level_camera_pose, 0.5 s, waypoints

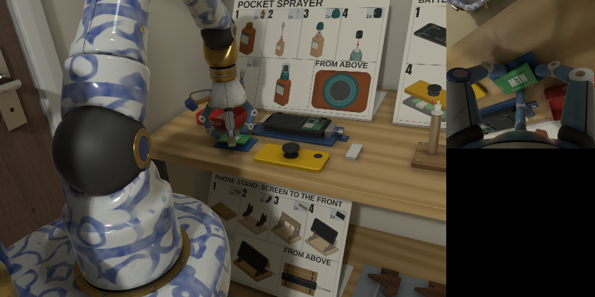R -34 446 883, -1 100 -1, -5 1 100, 53, tips 0 -34 135, 30 17 136, -30 18 136. Camera 459, -5 47 88, 99 12 0
R492612471499600499495501600053t500500500i500500500m500500500

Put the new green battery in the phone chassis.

R492612471499600500495500600042t500505498i495497497m505497497
